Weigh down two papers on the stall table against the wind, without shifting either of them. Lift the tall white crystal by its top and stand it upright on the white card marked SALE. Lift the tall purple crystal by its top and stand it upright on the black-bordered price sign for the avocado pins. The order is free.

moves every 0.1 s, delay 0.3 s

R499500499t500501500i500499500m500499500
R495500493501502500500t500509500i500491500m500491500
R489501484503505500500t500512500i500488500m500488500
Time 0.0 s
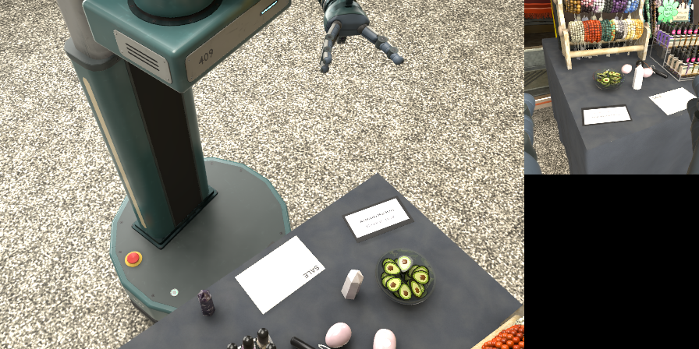C554 R540635401518507402402490481106t500437622i510562623m490562623e535574464

R482503474506509499500t500511499i500489499m500489499
R477505466508512499500t500508499i500490499m500490499
R473507461508513499500t500507500i500489500m500489500
R471508459508514498500t500506500i500488500m500488500
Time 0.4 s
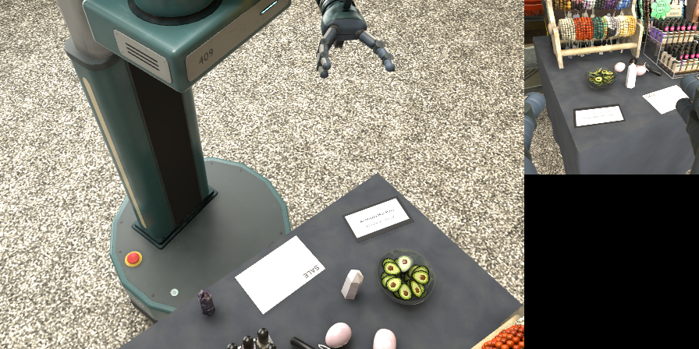C554 R537635396513510401401491486092t500446623i510552624m490552624e537574462

R471508458509515498500t500506500i500488500m500488500
R471509458509515497500t500507500i500489500m500489500
R470510458509515497500t500508500i500495500m500495500
R470511458508514497500t500508500i500496500m500496500
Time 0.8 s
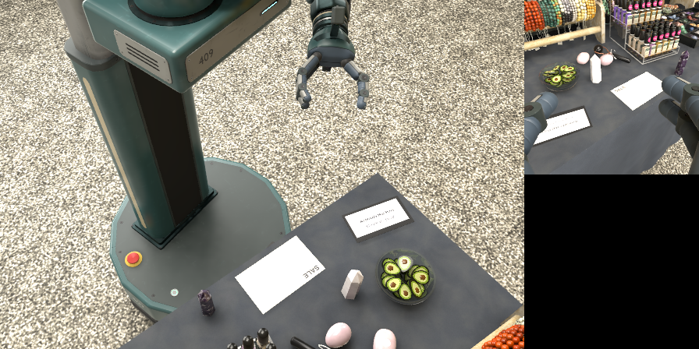C554 R525639379494522403400493505070t500455622i510539623m490539623e543573450

R471512458508514496500t500509500
R471513458508515495500t500502500i500495500m500495500
R471513459507515495500t500514498i500486498m500486498
R471514461507514495500t500505500i500497500m500497500
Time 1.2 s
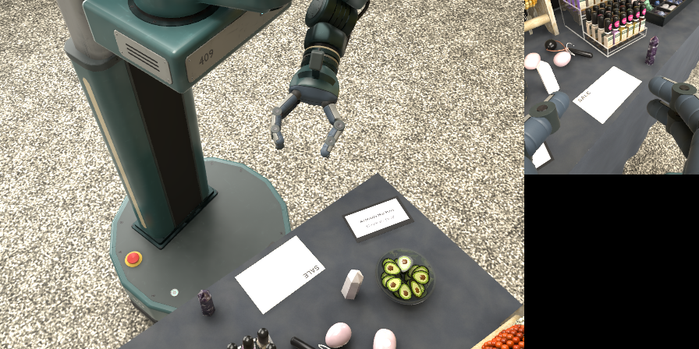C554 R513644361474535410403496526054t500463622i510532623m490532623e551574427

R473514464506512495500t500501500i500504500m500504500
R476512467505511495500t500496501
R480511471504510496500
R482510476504508497500t500498500
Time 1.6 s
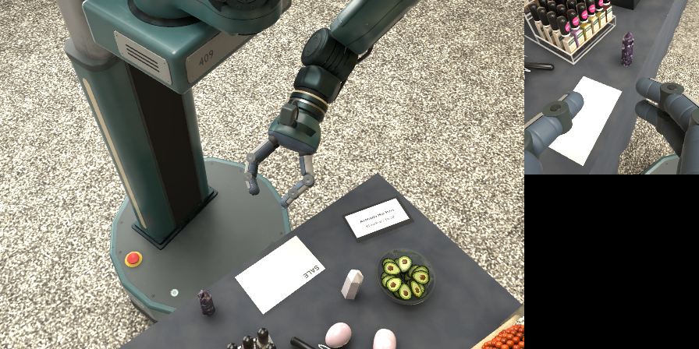C554 R499651341457548423412499548040t500472622i510526623m490526623e549573385

R486508481503506497500
R489506485502505497500
R492504490501504498500
hold
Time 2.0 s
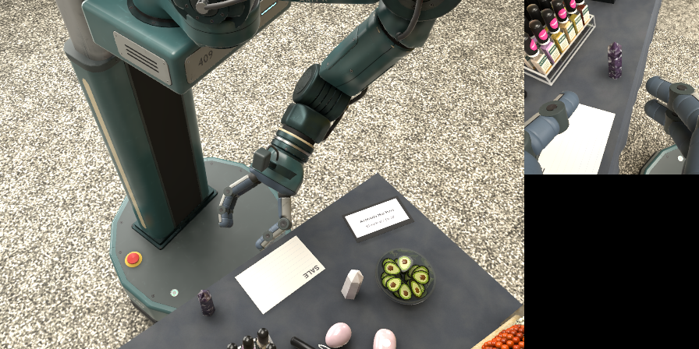C554 R492656331451554432419499558047t500469622i510530623m490530623e542572366

hold
hold
R499500500
R497502498500499500500t500505500i500495500m500495500
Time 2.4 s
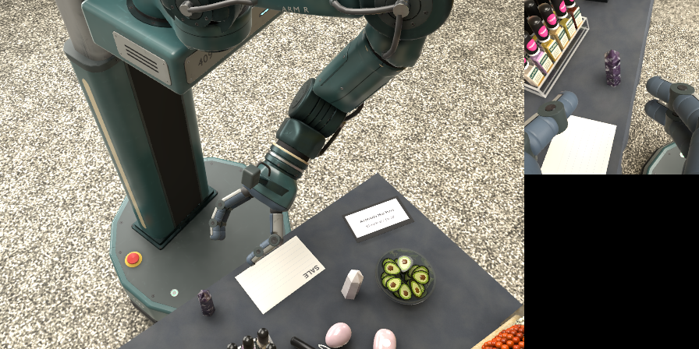C554 R490657328449556435421500562048t500468622i510531623m490531623e537571358

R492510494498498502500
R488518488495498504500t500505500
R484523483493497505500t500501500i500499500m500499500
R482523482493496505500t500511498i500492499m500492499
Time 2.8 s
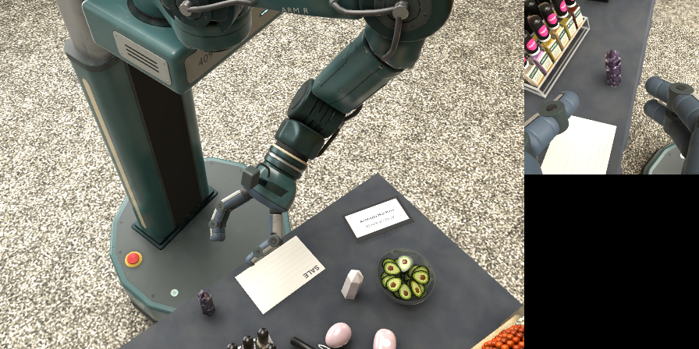C554 R489659326449554433421500561042t500471622i510528623m490528623e537575357

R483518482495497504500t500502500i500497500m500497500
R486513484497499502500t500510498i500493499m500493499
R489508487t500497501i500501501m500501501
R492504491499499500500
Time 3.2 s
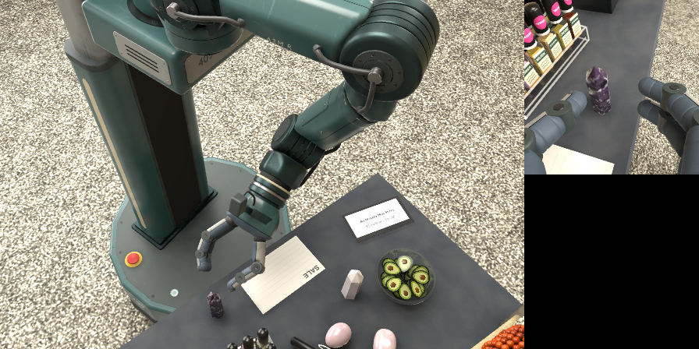C554 R482668319448544427418500558030t500478622i510523623m490523623e532591350

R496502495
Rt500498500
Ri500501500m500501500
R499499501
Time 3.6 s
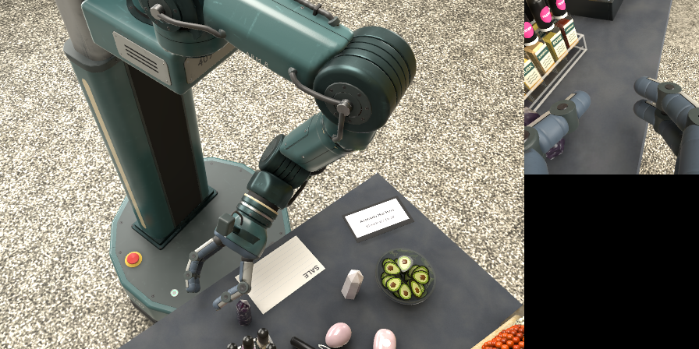C554 R479670314448542425418500557032t500477622i510523623m490523623e527593345

R500498502
R504494507
R509489512
R516485515
R523484514
